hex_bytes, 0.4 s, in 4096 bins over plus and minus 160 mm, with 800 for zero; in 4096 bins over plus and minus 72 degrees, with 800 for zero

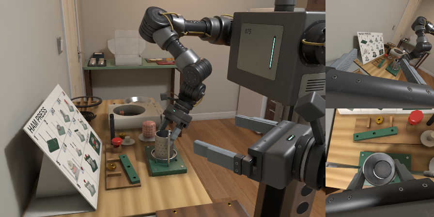R 12 428 860, -49 83 -26, -47 0 88, 69. L 105 186 394, -70 7 71, 71 -9 70, 110. Camera 1364, 1 34 94, 100 -2 0

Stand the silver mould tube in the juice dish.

7DF803830800800800749800800800800800800000
